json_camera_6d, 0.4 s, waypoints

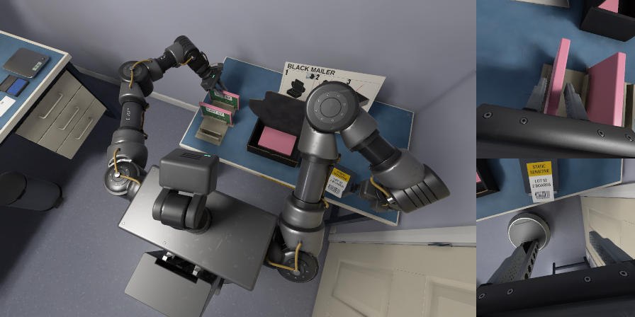R 402 135 705, 2 35 94, 92 35 -15, 110. L -73 -329 1098, 55 47 69, -37 88 -31, 31. Base. Camera 1023, -2 -35 -94
{"right": {"position": [0.402, 0.135, 0.705], "rotation": [0.385, -0.869, 0.311, 0.922, 0.354, -0.153], "gripper": 0.110}, "left": {"position": [-0.073, -0.329, 1.098], "rotation": [0.751, 0.086, -0.655, -0.369, 0.877, -0.308], "gripper": 0.031}, "base": [0.000, 0.000, 0.000]}

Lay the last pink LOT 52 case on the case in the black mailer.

{"right": {"position": [0.401, 0.136, 0.705], "rotation": [0.385, -0.869, 0.311, 0.922, 0.354, -0.153], "gripper": 0.110}, "left": {"position": [-0.071, -0.326, 1.101], "rotation": [0.750, 0.086, -0.656, -0.368, 0.878, -0.306], "gripper": 0.012}, "base": [0.000, 0.000, 0.000]}
